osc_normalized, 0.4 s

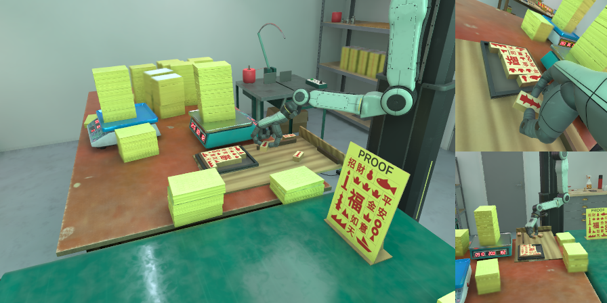R 311 -351 845, 16 2 -99, 56 -83 7, 12, tips 22 34 128, 24 78 131, 8 54 76, -13 51 67. Base. Camera 1111 614 1439, -48 -76 -44, -83 55 -4

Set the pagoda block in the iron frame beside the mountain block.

[0.291, -0.024, -0.008, -0.051, -0.020, -0.311, 1.00, 0.000, 0.000, 0.000, 0.000, 0.000, 0.000, 0.000, 0.000, 0.000, 0.000, 0.000, 0.000, 0.000, 0.000, 0.000]
